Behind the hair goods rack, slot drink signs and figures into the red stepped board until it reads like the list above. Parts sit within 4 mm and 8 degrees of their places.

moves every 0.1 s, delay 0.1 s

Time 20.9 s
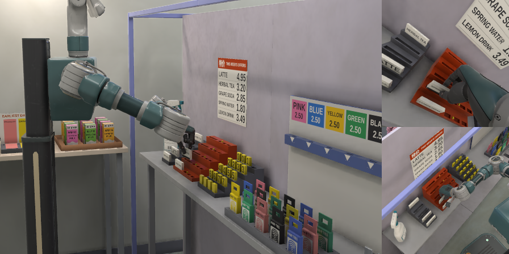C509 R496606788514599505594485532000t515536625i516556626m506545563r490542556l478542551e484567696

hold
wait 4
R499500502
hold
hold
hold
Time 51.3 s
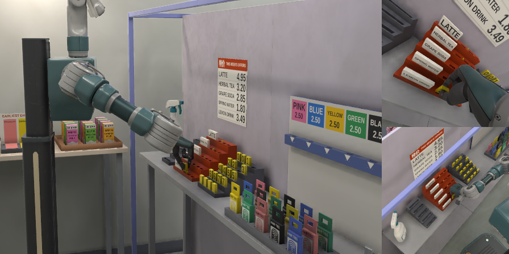C509 R495618768513599503596486526000t515536624i517556626m506545563r490542556l478542551e478572678

Rt503511497i501491497r500501500
hold
R499500501
Rt502508497i501493497
Rt500503499i500497499
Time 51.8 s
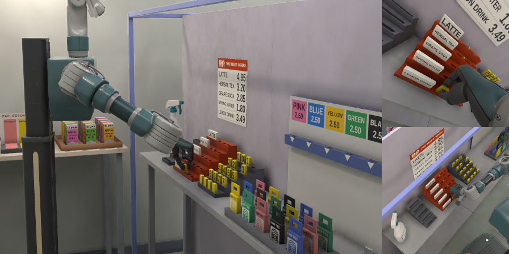C509 R495618768513599503596486526000t516536624i516556626m506545563r490543556l478542551e478572678

R499499501t500499500i500501500
Rt500499500i500501500
R499499500501500499500t500498500i500502500
Rt500498500i500502500
R498500500500500498500t500494500i499507500m500500502r500499501l500499501
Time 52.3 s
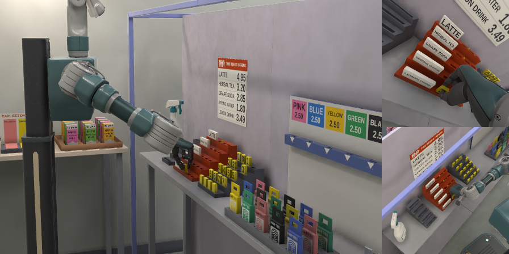C509 R495618768514599504596485526003t515534624i516558626m506545563r490543556l478542551e478572678

R499500501500500498500t500495500m500499505r500500503l500500503
R498499501501500498500t500497500m500499504r500499504l500499503
R499495500m500499507r500499503l501498506
R499490500500500499500r500498506
R501481499m500500505l500500503
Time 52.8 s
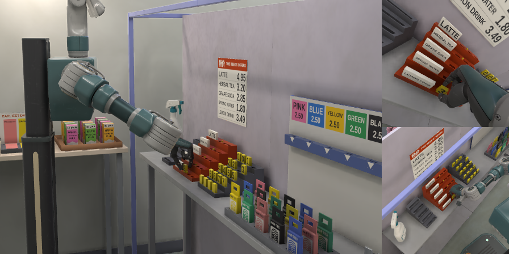C509 R494617768516599505595483525010t515529624i516565626m506543570r490541560l478540556e477573677

R504474495i500499500r500499505l500500502e506484493
R515472483500499500500m500500502r500500502l500500502e504476478
R526475471500498499500
R533482462500497499500r500500501
R535487459501496499500
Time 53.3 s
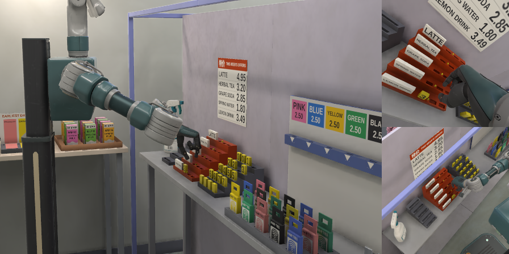C509 R504604757518598505594482528009t515529625i516564626m507543574r490540566l478539559e477562664

R537492458501496499500e479477453
R537495458500496498500e479477459
R535496461
R530498465500499499500
R522501474
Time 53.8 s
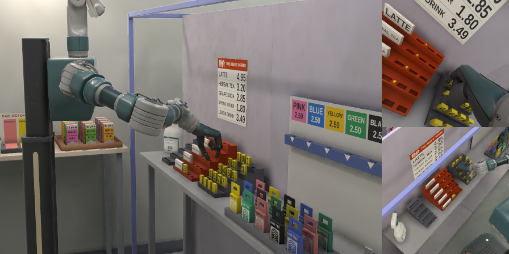C509 R523601737519598507592480533009t515529625i516564626m507543574r490540566l478539560e467552645

R514505483
R506504493
R502501499500500500500
R499499501
hold
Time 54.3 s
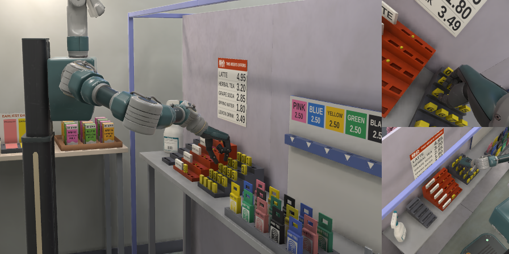C509 R527603732519598507592480533009t515529625i516564626m507543574r490540566l478539560e465551643

R499502501t500503500i500496500
R499512501t500505500i500494500
R499521501t500505500i501493500
R499517501t500505500i501493500
Rt500505500i501493500
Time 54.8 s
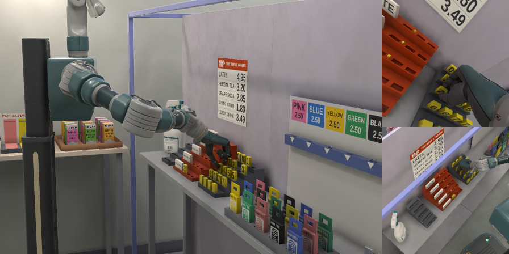C509 R527609732519598507592480533001t515534625i516558626m507543574r490540566l478539560e465554643

R499500501t500501500i500496500
Rt500504498i500494497r500500499
Rt501509497i502490496m500500497r500500497l501500497
R499500500t501511496i502490495
R499491501t501512496i502490496m500500497r500500497
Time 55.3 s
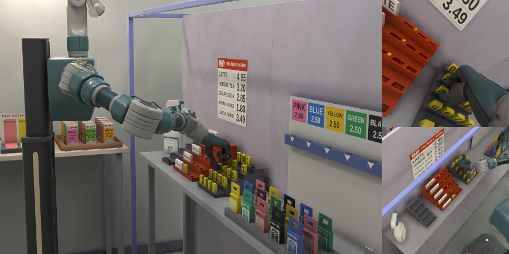C509 R527609732519598507592480533000t515535624i516555626m507543572r490540565l479539558e465555644

R498482502m500500497r500500497l501500497e502489498
R491478509t501510497m500500497r500500497
R482481517m500500497r500500497
R470490528499501501500m500500497r500500497l500500498
R461499535499502502500
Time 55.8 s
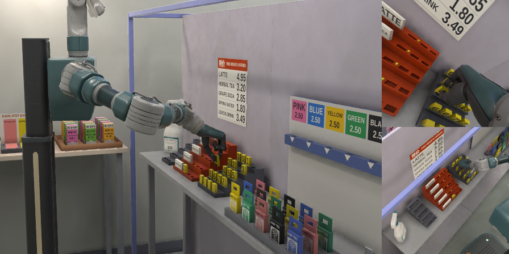C509 R522601736519598507592480533000t515535624i517555625m507543568r491540560l479539555e467552644

R456507539499503503500m500500497r500501497l500500498e519517531
R457511539499503503500e519519536
R461517536499502502500e515522537
R466521530499502501500m500501498r499501499l500501499e509525533
R477522519e503520522
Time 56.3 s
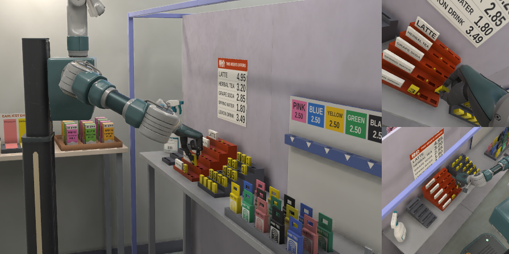C509 R502607755515599504594484529000t515535624i517555625m507544565r491541557l479539552e475561660

R488519510
R496512503m500501499r500501499l500501499
R498505502
hold
hold
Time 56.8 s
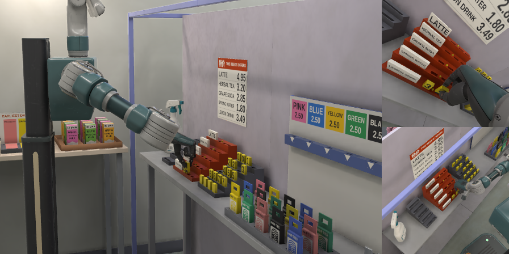C509 R497613759515599504595484528000t515535624i517555625m507545563r490542556l478541551e476567667

hold
hold
R500499500
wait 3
R501502500499500502500
R503505500499500503500
R504507500t502511497r500501500l500501500
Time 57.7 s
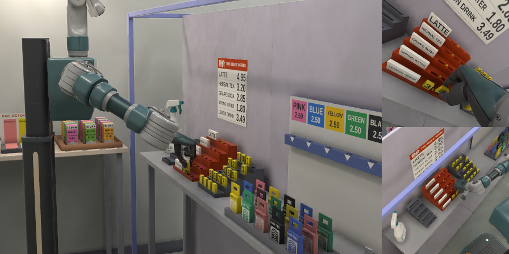C509 R498614758513599503595486528000t515535624i517555625m507545563r490542556l478541551e476567666

R503507500
R501508500
R499507501
R498505501
hold
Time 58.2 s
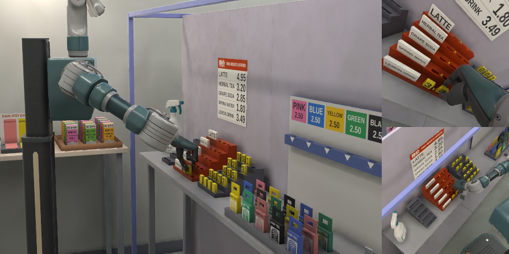C509 R499617758512599503595487528000t515535624i517555625m507545563r490543556l478542551e475568666

hold
hold
R499499501t501505499i501495499
Rt499500500i500499500
Rt500499500i500501500
R499499501500500499500t500498500i500501500
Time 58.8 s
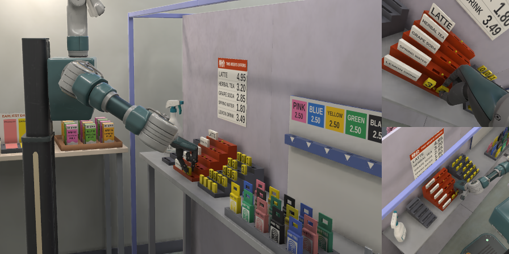C509 R499618758512599503595487528001t515535625i517556626m507545563r490543556l478542551e475568666

R498499500500500498500i500502499
R498500500501500498500t500497500i499503500
R498500500501500497500t500495500i499507500m500498503r500500503l501498502
R498499501t500496500i499506500m500499503r500499504l500499503
R498495501500500498500t500498500m500499508r500498507l501498506
